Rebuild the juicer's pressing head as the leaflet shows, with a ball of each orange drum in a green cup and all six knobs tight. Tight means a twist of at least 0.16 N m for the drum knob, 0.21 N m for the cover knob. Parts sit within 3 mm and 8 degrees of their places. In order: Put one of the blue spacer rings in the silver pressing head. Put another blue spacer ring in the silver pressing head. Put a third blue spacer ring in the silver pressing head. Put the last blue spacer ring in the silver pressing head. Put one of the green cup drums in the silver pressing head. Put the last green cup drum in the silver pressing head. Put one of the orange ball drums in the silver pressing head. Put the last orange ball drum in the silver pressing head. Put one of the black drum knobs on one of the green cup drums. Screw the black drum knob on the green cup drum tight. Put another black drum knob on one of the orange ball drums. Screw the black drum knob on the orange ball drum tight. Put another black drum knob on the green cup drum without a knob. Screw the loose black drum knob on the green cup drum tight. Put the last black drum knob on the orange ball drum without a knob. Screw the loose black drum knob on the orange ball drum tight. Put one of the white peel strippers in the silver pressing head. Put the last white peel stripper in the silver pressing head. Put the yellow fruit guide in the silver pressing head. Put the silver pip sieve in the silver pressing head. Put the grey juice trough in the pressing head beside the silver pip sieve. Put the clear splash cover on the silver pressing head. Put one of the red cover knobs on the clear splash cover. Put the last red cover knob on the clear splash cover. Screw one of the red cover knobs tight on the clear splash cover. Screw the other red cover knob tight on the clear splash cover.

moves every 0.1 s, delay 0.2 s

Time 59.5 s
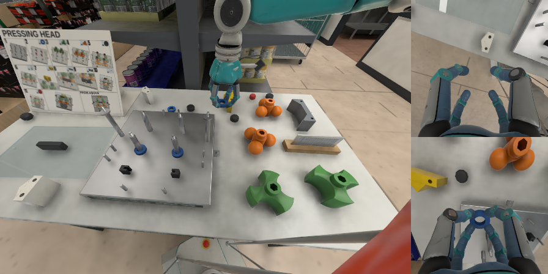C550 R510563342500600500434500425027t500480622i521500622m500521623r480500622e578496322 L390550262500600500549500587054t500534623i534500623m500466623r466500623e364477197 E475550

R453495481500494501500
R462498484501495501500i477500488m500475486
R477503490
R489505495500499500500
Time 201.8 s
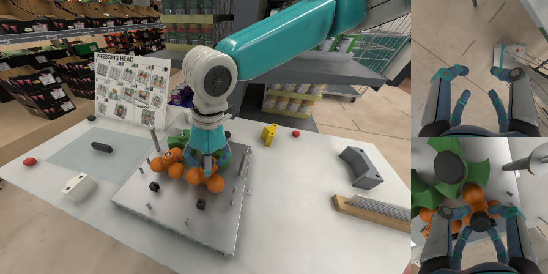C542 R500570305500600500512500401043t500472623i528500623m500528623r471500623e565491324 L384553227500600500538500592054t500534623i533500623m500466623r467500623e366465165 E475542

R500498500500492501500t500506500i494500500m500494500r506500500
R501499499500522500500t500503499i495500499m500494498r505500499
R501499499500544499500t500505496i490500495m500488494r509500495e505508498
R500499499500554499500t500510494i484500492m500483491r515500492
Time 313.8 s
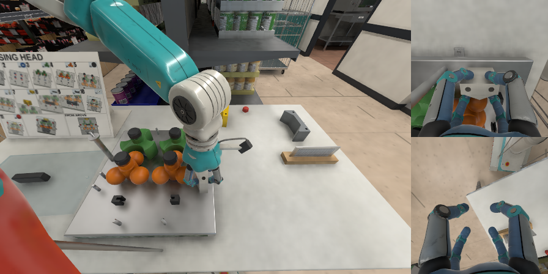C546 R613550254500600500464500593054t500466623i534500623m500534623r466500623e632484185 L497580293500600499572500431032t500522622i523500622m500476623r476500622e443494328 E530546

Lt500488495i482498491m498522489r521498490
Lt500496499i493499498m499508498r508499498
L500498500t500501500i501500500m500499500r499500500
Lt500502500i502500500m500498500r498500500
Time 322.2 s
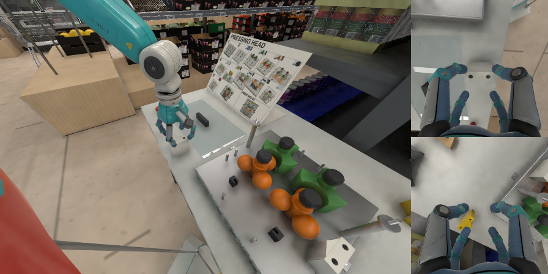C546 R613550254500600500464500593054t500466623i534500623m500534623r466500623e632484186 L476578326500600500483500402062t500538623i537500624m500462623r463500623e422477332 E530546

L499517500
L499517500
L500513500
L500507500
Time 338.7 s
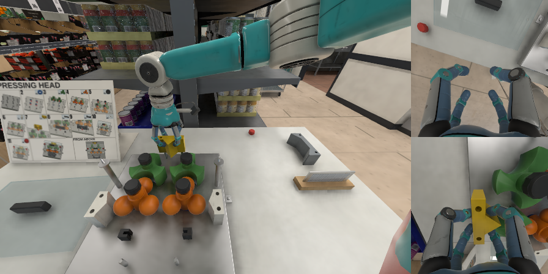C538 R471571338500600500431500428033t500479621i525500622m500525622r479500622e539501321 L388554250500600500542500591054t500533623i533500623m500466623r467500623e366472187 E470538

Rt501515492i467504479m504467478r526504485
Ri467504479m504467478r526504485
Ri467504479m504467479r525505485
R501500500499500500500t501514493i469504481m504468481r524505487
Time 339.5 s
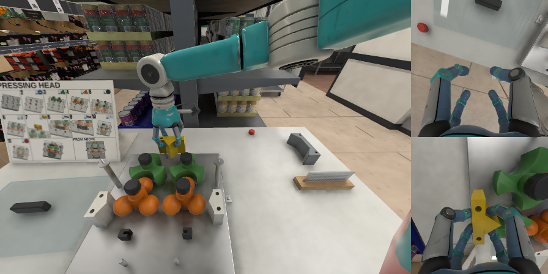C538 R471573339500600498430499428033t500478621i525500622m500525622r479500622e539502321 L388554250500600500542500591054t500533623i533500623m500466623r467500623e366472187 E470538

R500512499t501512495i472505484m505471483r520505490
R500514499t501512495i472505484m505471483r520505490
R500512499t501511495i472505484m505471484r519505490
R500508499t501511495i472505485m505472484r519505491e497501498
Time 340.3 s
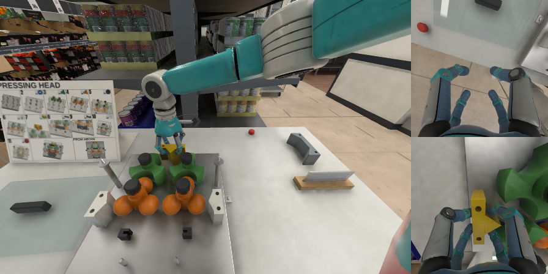C538 R471581339500600498430499428033t500478622i525500622m500525622r478500622e536505318 L388554250500600501542500591054t500533623i533500623m500466623r467500623e366472187 E470538

Rt500505498i485503494m503484494r510503496
R500498500t500499500i499500500m500500501r500500501
Rt500499500i501500500m500501500r499500500
R501498500t500498500i502500500m500502500r497500500
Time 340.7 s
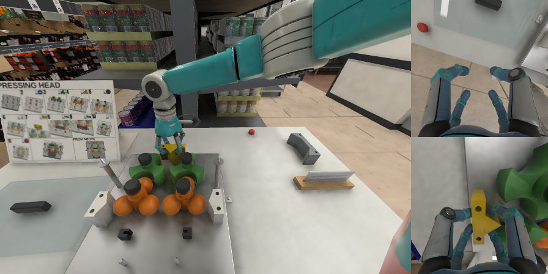C538 R471581339500600498430499428034t500478622i525500622m500525622r478500622e536505318 L388554250500600501542500591054t500533623i533500623m500466623r467500623e366472187 E470538

R501494499t500496500i502500500m500503500r496500500
R501488499i502500500m500502500
R500477499500504500500r498500500
R501464500500510500500t500498501r496500500
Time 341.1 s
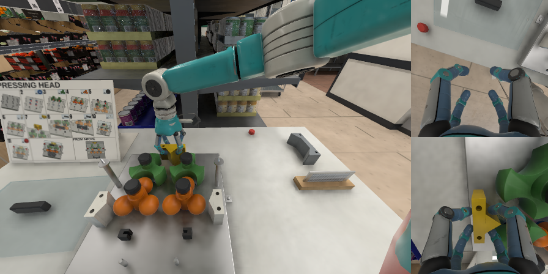C538 R471580339500600498430498428041t500474622i528500623m500529623r475500622e537504318 L388554250500600500542500591054t500533623i533500623m500466623r467500623e366472187 E470538

R501451500500518500500t500497501m500501500
R501443500500524499500i501500500r496500500
R502442499501527499500t500495500i504500500m500504500r495500500
R503444499501526499500t500496500
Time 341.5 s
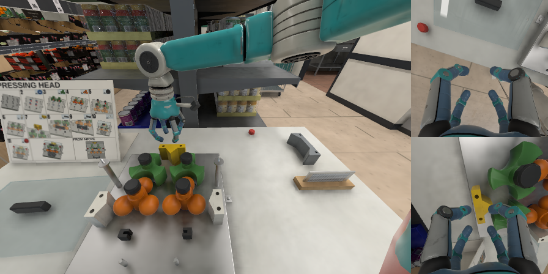C538 R471563339499600498418498443045t500471623i530500623m500530623r471500623e540499323 L388554250500600500542500591054t500533623i533500623m500466623r467500623e366472187 E470538

R503449500500524499500e505477508
R501455500500522500500e501477507
R499458501500520500500e499480505
R499461502500518500500
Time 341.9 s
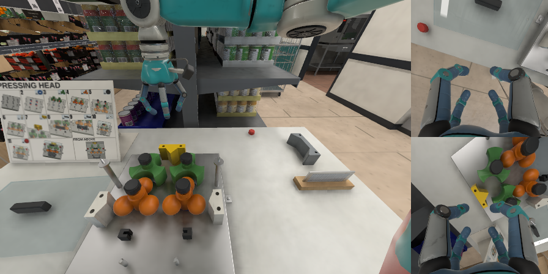C538 R472541339500600499403500477053t500467623i533500623m500533623r467500623e543490327 L388554250500600500542500591054t500533623i533500623m500466623r467500623e366472187 E470538

R499469502500514499500
R500482501500510499500
R500492500500505500500
hold
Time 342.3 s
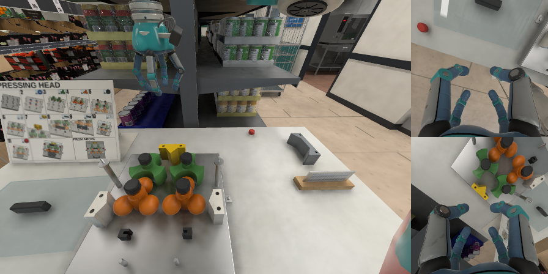C538 R471527340500600499400500501053t500467623i533500623m500533623r467500623e542482329 L388554250500600500542500591054t500533623i533500623m500466623r467500623e366472187 E470538

hold
hold
R500500499 L501500499
R500505499e499513498 L500506499e500513498
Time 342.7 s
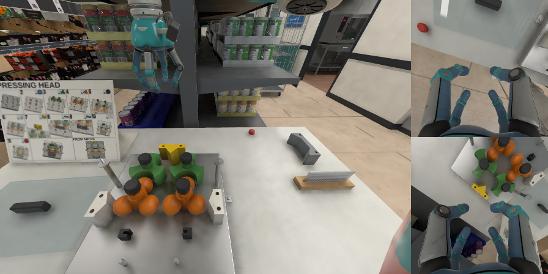C538 R471526340500600499400500504053t500467623i533500623m500533623r467500623e542481329 L388554250500600500542500591054t500533623i533500623m500466623r467500623e366472187 E470538

R501513499e498525498 L500514499e500526496
R501521499e498532498 L500520499e501534496
R500525499e498533497 L501525500e501537496
R500522499e498529498 L501522499e501532498
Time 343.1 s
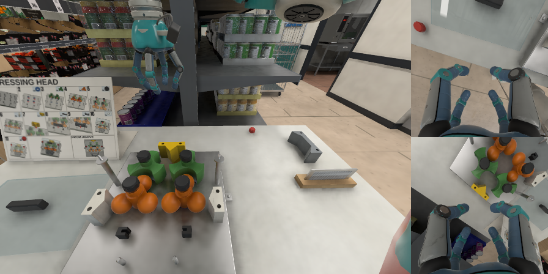C538 R471527340500600499400500504053t500467623i534500623m500533623r467500623e542482328 L388555250500600500542500591054t500533623i533500623m500466623r467500623e366473186 E470538

R500520499e499526499 L500520499e501528498
R501521499e499527499 L500521499e501529498
R501521499e499527498 L501521499e501529498
R500517499e498524499 L501517500e501525498
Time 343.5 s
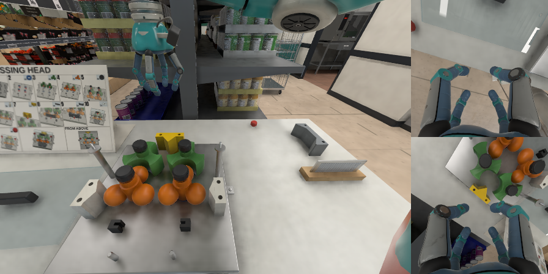C538 R471528340500600499400500504053t500467623i534500623m500533623r467500623e541486327 L388556250500600500542500591054t500533623i533500623m500466623r467500623e366477185 E470538

R500516499e498524499 L500517499e501526498
R500515500e498525499 L500515499e501527497
R500509500e498520499 L500509499e500522497
Re499511499 Le500512498
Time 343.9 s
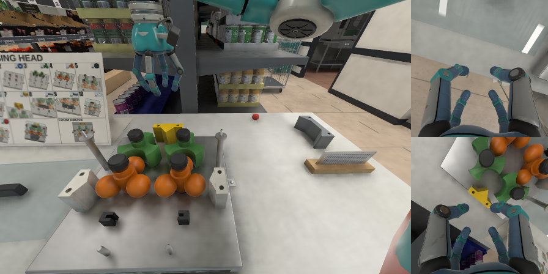C538 R471528340500600499400500504053t500467623i534500623m500533623r467500623e541488327 L388556250500600500542500591054t500533623i533500623m500466623r467500623e367480184 E470538

hold
hold
hold
hold
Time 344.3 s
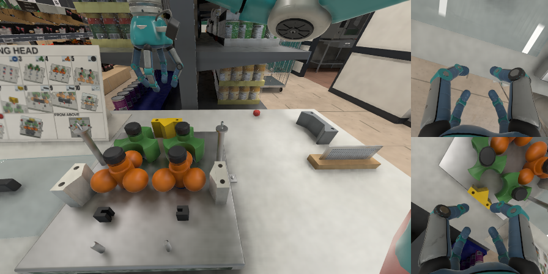C538 R471526340500600499400500504053t500467623i534500623m500533623r467500623e540490326 L388554250500600501542499591054t500533623i533500623m500466623r467500623e367483183 E470538

R506497498501498500500
R514497496501495500500t500495500i504500500m500504500r495500500e515498505
R528501495500490500500e532491511
R541507495499485500500i504500500m500504500e546487513
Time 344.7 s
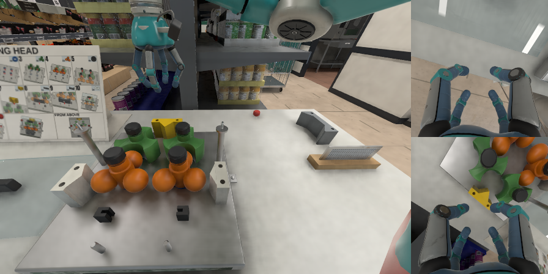C538 R473526340500600500400500501054t500467623i534500623m500534623r467500623e541490327 L388554250500600500542499591054t500533623i533500623m500466623r467500623e367483183 E470538

R551508497499482500500t500495500i506500500m500506500r495500500e555491510
R556507499499480500500
R557506498500480500500t500494500i507500500m500507500r493500500
R556505495500480500500i504500500m500504500r495500500
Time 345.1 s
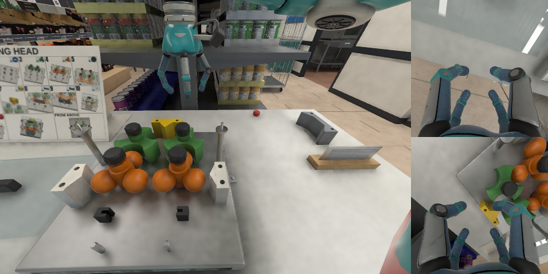C538 R491529339500600500402500479065t500460623i539500623m500539623r461500623e559486331 L388554250500600500542499591054t500533623i533500623m500466623r467500623e367483183 E470538

R557506492499479500500t500493500i507500500m500507500r492500500
R559508489499478500500t500496500i504500500m500504500r496500500
R560508487500478500500t500492500i508500500m500508500r492500500
R560508486500478500500t500497500i504500500m500504500r496500500
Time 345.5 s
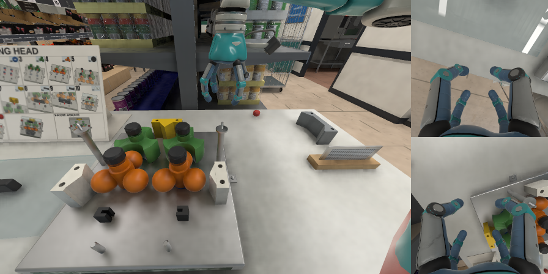C538 R515532336499600500414500450079t500454623i546500623m500546623r454500623e583486329 L388554250500600500542499591054t500533623i533500623m500466623r467500623e367483183 E470538

R559508485499478500500t500492500i509500500m500509500r491500500
R559509484499478500500t500497500i503500500m500503500r497500500
R559509484500479500500t500491500i509500500m500509500r491500500
R559509484500479500500t500498500i503500500m500503500r498500500
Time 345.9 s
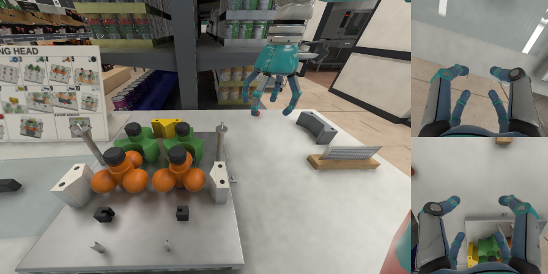C538 R540537331500600500435500424093t500447623i553500623m500553623r447500623e609479319 L388554250500600500542500591054t500533623i533500623m500466623r467500623e367483183 E470538

R558508484500478500500t500491500i510500500m500510500r490500500
R558509484500478500500t500499500i502500500m500502500r498500500
R558510484500478501500t500491500i509500500m500509500r491500500
R558510485500478501500t500498500i502500500m500502500r498500500
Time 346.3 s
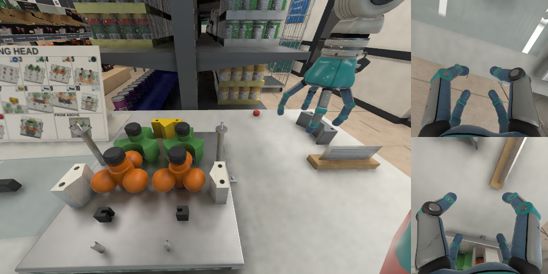C538 R565541324500600500462500407108t500439623i560500623m500560624r440500623e626461303 L388554250500600500542500591054t500533623i533500623m500466623r467500623e367483183 E470538

R553509486500480500500t500491500i509500500m500509500r491500500
R546508488501483500500t500492500i508500500m500508500r492500500
R533507492501488500500
R520506495500492500500
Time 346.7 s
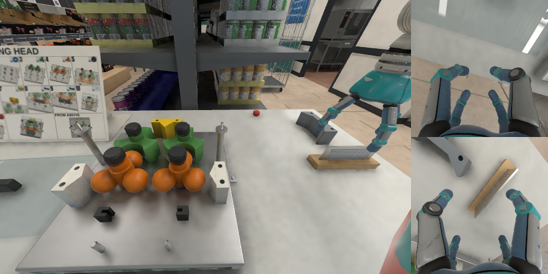C538 R589546318500600500492500400122t500432623i568500623m500568624r432500623e628440291 L388554250500600501542499591054t500533623i533500623m500466623r467500623e367483183 E470538

R509503497
hold
hold
hold
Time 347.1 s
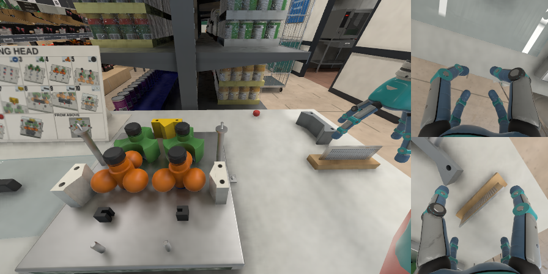C538 R597549316500600500502500400126t500427623i573500623m500573623r427500623e627435288 L388554250500600501542499591054t500533623i533500623m500466623r467500623e367483183 E470538

hold
hold
R499499500
hold
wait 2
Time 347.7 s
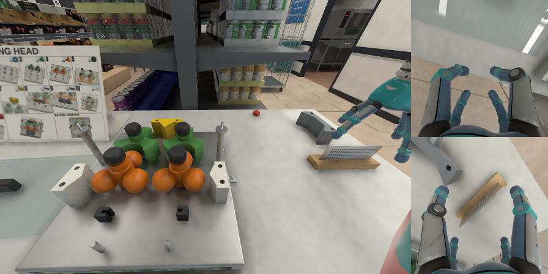C538 R596549316500600500502500400126t500427623i573500623m500573624r427500623e627436289 L388554250500600501542499591054t500533623i533500623m500466623r467500623e367483183 E470538

Ri501500499r498500499
R500498500500499500500i508500496r492500497
Ri513500493r488500494
Ri516500491r480500488
hold
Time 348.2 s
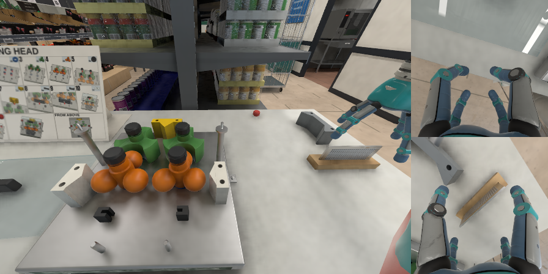C538 R596549316500600500502500400126t500427623i574500622m500573624r425500622e627436289 L388554250500600501542499591054t500533623i533500623m500466623r467500623e367483183 E470538

Ri511500492r489500491
Ri508500493r497500497
Ri506500495r497500497
Rr498500498
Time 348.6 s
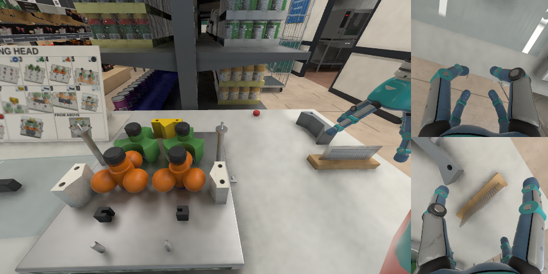C538 R596549316500600500503500400126t500427623i590500613m500573624r407500612e627436289 L388554250500600501542499591054t500533623i533500623m500466623r467500623e367483183 E470538

R501499499t500503501m500496501r495500496
R501500500t500512504i497500502m500482505r497500497
R501501500t500507500i501500500m500493500r496500496
R500502500t500508498m500493498r497500497
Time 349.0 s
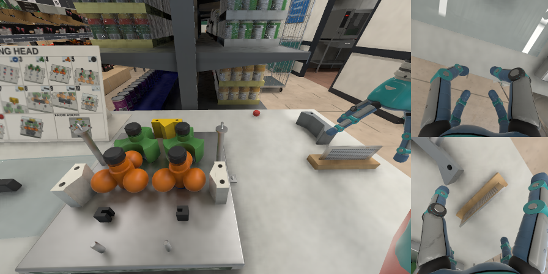C538 R596549316500600500503500400126t500428623i596500608m500572624r408500612e627436289 L388554250500600501542499591054t500533623i533500623m500466623r467500623e367483183 E470538

R500503500t500501500i501500500m500498500r497500497
R501504501t500497499i501500500m500504498r496500497
R501504501t500505499m500496498
R501504500t500510498m500494498
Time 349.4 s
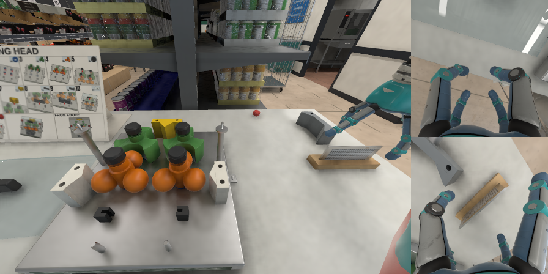C538 R596550316500600500503500400109t500438624i597500608m500561625r408500612e627437289 L388554250500600501542499591054t500533623i533500623m500466623r467500623e367483183 E470538

R501504500t500511499m500491499
R501505500t500509500m500489500
R500508500t500506500m500488500
R500514500t500505500m500488500
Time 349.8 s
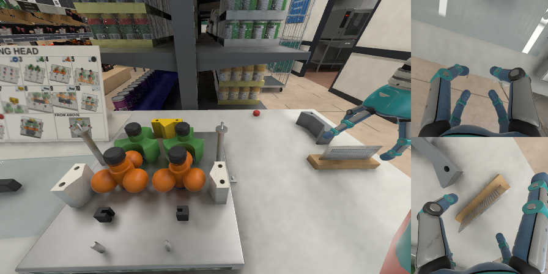C538 R597553317500600500503500400097t500445623i596500608m500556623r405500610e628440290 L388554250500600501542499591054t500533623i533500623m500466623r467500623e367483183 E470538

R500516500t500505500m500488500
R501513500t500506500m500488500
R501507500t500507500m500488500
R500502499t500510500m500488500
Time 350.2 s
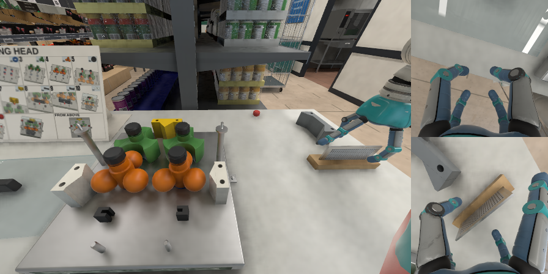C538 R597559317500600500503500400076t500453623i597500608m500542623r405500610e629446292 L388554250500600501542499591054t500533623i533500623m500466623r467500623e367483183 E470538

Rt500512500m500487500
Rt500512500m500494500
Rt500505500m500494500
Rt500505500m500494500
